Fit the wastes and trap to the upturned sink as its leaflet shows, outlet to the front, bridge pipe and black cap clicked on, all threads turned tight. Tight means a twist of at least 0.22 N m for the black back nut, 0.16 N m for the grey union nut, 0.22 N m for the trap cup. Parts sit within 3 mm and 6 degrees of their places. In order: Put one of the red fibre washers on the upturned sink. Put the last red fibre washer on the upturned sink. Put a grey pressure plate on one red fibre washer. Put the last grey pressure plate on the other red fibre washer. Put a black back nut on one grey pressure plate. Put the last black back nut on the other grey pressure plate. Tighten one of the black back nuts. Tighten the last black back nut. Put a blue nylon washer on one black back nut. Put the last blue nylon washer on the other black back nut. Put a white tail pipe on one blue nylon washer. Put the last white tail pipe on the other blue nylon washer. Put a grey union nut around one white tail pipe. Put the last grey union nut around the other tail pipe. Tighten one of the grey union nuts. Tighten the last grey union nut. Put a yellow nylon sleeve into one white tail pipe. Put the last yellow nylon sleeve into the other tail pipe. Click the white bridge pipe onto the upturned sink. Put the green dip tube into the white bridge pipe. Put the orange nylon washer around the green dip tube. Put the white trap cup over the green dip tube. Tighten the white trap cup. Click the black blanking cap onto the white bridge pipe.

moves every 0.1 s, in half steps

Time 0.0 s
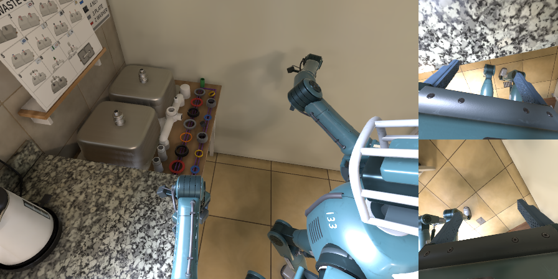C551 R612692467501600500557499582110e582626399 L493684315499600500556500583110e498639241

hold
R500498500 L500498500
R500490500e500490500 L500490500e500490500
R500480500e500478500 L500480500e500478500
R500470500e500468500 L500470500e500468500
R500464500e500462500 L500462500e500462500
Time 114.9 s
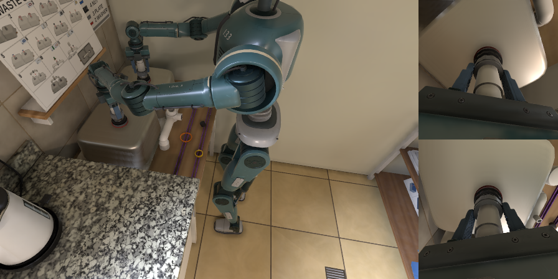C551 R416686516499600500599501511055e491635527 L403687436501600499550499414054e454618383

R502502500502612498500 L502500500502604502500e499494494
R504502500502612496500 L502500500502604504500
R504502500502612496500 L502500498504604502500
R504502500500596496513 L502500498504590502513
R504502500500518496500 L502500498504518500500
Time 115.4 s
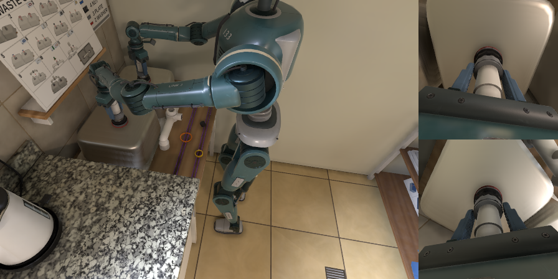C551 R417687516499600500569501428061e492639524 L403687436500600499468499405059e454618383

R502502500500436498500e497486510 L502500498502440500500e499498494
R498498500498396500500 L500500502502404498500
R500498502498388500500 L500500502500396498500
R500498500498388500500 L502500500500396498500
R500498500498388502500 L500500500500398500500
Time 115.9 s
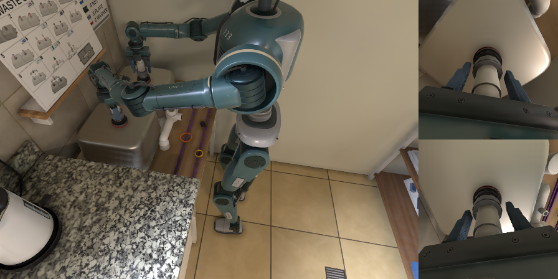C551 R417687516500600500599500515068e491635526 L403687436500600500553500415067e454619382

R498500500498388502500 L500500500500396498500e500498498
R498500500500388500500 L500500502500396498500
R500500500500390500500e497482510 L500500502498396498500
R500498500498390502500 L502502500498396498500
R500498500498388502500 L500500500500396498500
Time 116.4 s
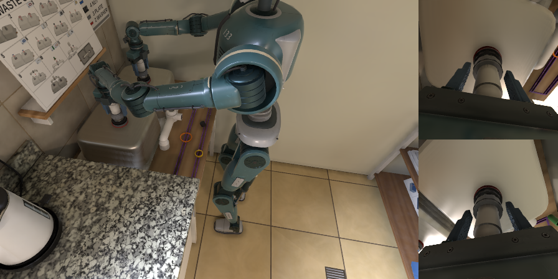C551 R417686516500600500537500593068e491632529 L403687436500600500600500496067e454619382

R500500500498388500500 L500500500500396498500
R500500500500388500500 L500500500498398498500e502498500
R500500500500388500500 L500500500498398500500
R500500500498388502500 L498498500500396500500
R500500500498388502500 L500500500500396498500
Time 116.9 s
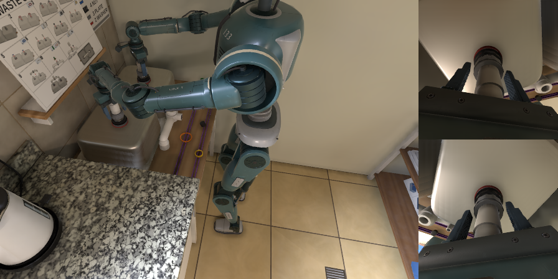C551 R417687516500600500438500578068e491629531 L403687436500600500560500580067e454620382

R500498500500390502500e497484508 L500500500500398498500
R500498500500388500500 L500500500500396498500
R498500500498388500500 L500500498500396498500e500500498
R500502500498388500500 L500500500500396498500
R500500500500390502500 L500500500498398498500
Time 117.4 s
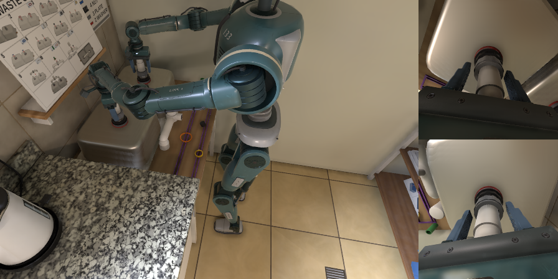C551 R417687516501600500401501485068e490626532 L403687436500600500468500595067e455621382

R500498500500390502460 L502502500498398498460
R500498500498388502460 L500500500500396500460
R500500500498396500460 L498500500500404500460e502502496
R500500500500434500460 L500500496500438498460
R500500500500476500490 L500500496500478500490
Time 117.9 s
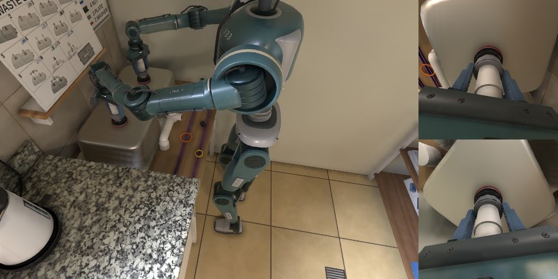C551 R417686516500600500443500418054e490624532 L403687436500600501412499547054e455623382

R500500500500496500490 L500500496498496500490
R500500500500500500490 L500500496498500500490
hold
hold
hold
R500500500500546500500 L500500496500544500500
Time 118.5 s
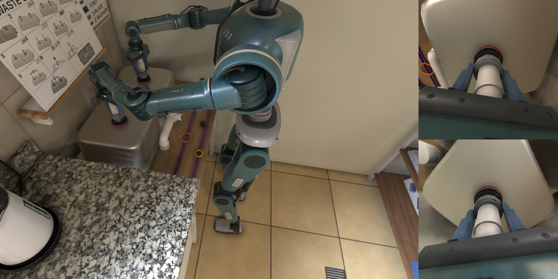C551 R417686516500600500440500420054e490624532 L403687436499600501413499549054e455623382

R500502500502594500500e500502500 L500500496500588500500
R500502500502612498500 L500500496500604502500
R500502500502612498500 L500500496500606502500
R500502500502612498500 L500500498500606502500e498490496
R502502500502610498500 L500500498500606502500
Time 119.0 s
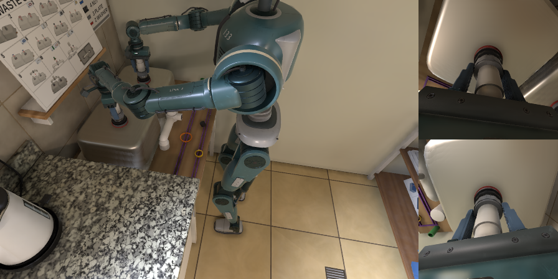C551 R417686516499600500400499500054e490626532 L403687436500600500480500598054e455621383

R502502500502612496500 L500500498502606502500
R502502500502612496500 L500500498502606502500
R502502500500612496500 L500500498502606502500
R502502500500612496500e497504494 L500500498502604502500e498492496
R502502500500612496500 L500500498502604502500
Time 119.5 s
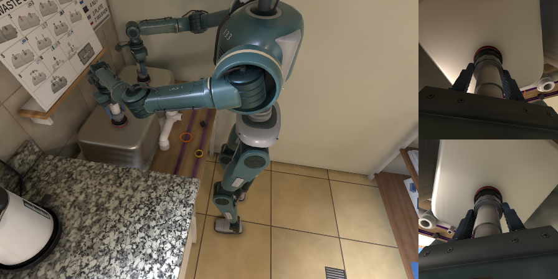C551 R416686516499600501459499591054e491629531 L403688436500600500577500564054e454620382

R502502500498612496500 L500500500502604500500
R502502500498612496500 L500500500500604500500
R504502500498612498500 L500500500500604502500
R504502498498612498500 L500500500500604502500e498492498
R504502498500612498500 L502500500500602502500
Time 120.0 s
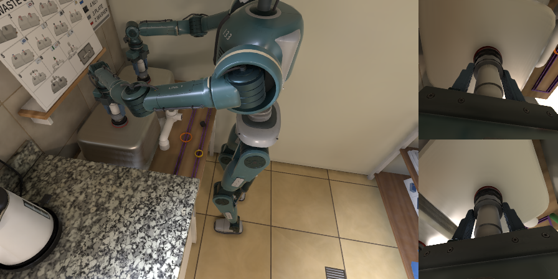C551 R416686516499600501558500581054e491632529 L403688436500600500596500473054e454619382

R504502498500612498500 L502500500502604502500
R504502498500612498500 L502500500502604502500
R504502498500612498500e499508492 L502500500502604504500
R504502498500612498500 L502500500504604504500
R504502498500610498500 L502500500504604502500e497494492
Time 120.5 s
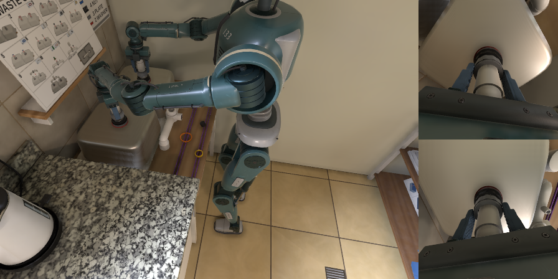C551 R416686516499600501600501490054e492635527 L403688436500600499533499406054e454618383

R504502498500612496500 L504500500504604502500
R504502498500612496500 L504500500504604502500
R504504498500598496514 L504500498504590500513
R502502498500520498500 L504500498504518498500
R502502498498436498500 L500500500502440500500e499498494
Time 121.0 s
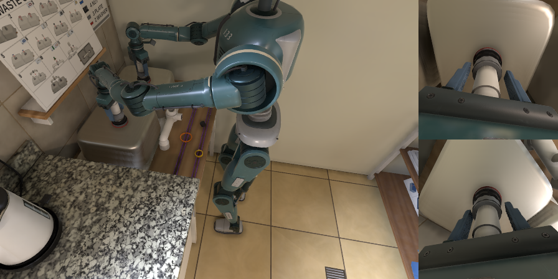C551 R417687515499600501578501437068e492639524 L403688435500600500480500402067e454618382

R498498502498396500500 L498500502500404500500
R500500502498388500500e498480516 L500498502500398498500
R500498500498388500500 L502500502500396498500
R500498500498388500500 L500500500500396498500
R498498498498388502500 L500500500500398498500
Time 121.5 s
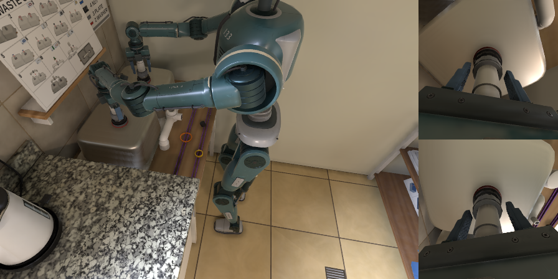C551 R417687516500600500593500536068e491634527 L403688436500600500569500427067e454619382

R498500500498390502500 L500502500500398498500e500500500
R500500500500388502500 L500500500500396500500
R500498500500388502500 L498498500498396500500
R500500500498388500500 L500500500498396498500
R500500500498390500500e497484508 L500502500500398498500
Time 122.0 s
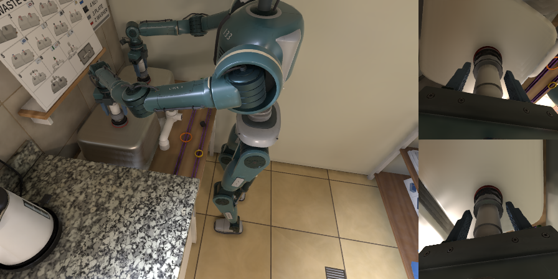C551 R417687516500600500516500599068e491632529 L403688436500600500599500516067e454620382

R500500500500390500500 L500500500500398498500
R500498500500388502500 L500500500500396498500e500498498
R500500500498388502500 L500500500500396498500
R500500500498388500500 L500500498500396498500
R500500500500390500500 L500500500500398498500
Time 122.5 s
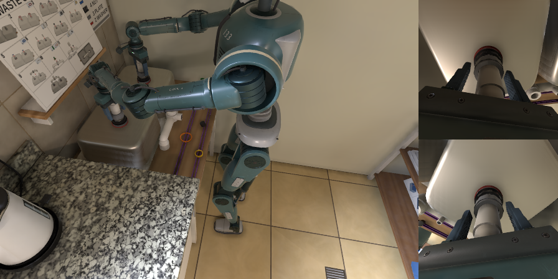C551 R417687516500600500423500564068e491629531 L403688436500600500543500590067e454620382

R500500500500390502500e497484506 L500500500498398498500
R498500500498388502500 L500500500498396498500
R500498500498388500460 L500500500500396500460
R500500500500388500460 L500500500500396500460e500502496
R498498500500396502460 L500500500500404498460
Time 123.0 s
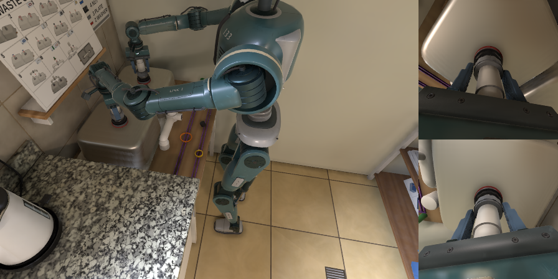C551 R417687516500600500406501466056e490625532 L403688436500600500451499587056e455622382

R500500500498434500460 L500500498500440498460
R500500500498476500490 L500500498500478500490
R500500500500496502490 L500500498498496500490
R500500500500502502490 L500500498498500500490
hold
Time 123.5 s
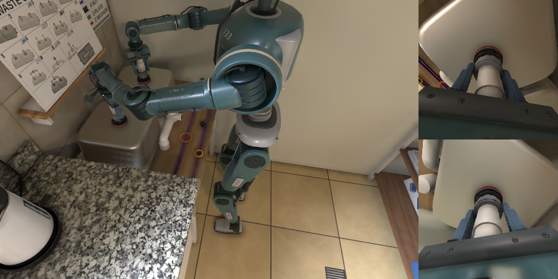C551 R417687516500600500414501448055e490625532 L403688436500600501436499576055e455622382

hold
hold
R500500500500546500500 L500500498500544500500
R500500500500592500500 L500500498500586500500
R500500500500610500500 L500500498500602502500
R500500500502612500500e502506500 L500500498500604502500e496490496
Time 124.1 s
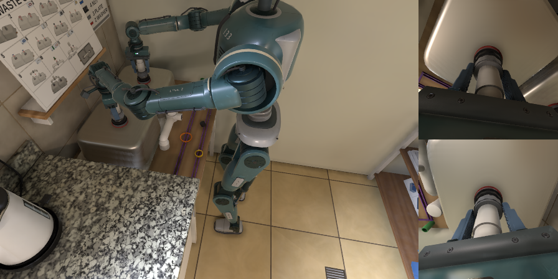C551 R417687516500600500400500500055e490627532 L403688436500600500481500598055e455622383

R502500500502610498500 L500500498500604502500
R502500500500612498500 L500500498500604502500
R502500500502612498500 L500500498502602502500
R502500500502612498500 L500500498502604502500
R502502500500612498500 L500500498502604502500e498492496
